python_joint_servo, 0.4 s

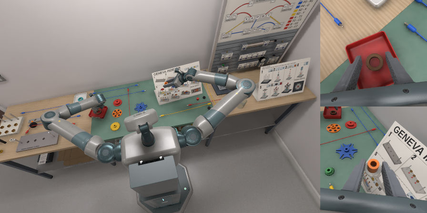R joints 125 66 -118 126 -78 36 2, 579 -199 238, 45 62 -64, 81 -58 0, 39. L joints 107 55 -122 116 -119 85 119, 616 433 51, 32 44 -84, 81 -59 0, 58. Torso joints 604. Base. Camera -298 -57 1192, 58 -5 -82, -19 -98 -8
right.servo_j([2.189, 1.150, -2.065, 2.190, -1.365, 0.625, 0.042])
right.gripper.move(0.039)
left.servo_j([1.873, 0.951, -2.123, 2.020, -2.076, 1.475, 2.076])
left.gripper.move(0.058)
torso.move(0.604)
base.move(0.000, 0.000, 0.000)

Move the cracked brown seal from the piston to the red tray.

right.gripper.move(0.029)
left.servo_j([2.030, 0.963, -2.079, 2.021, -1.930, 1.566, 1.974])
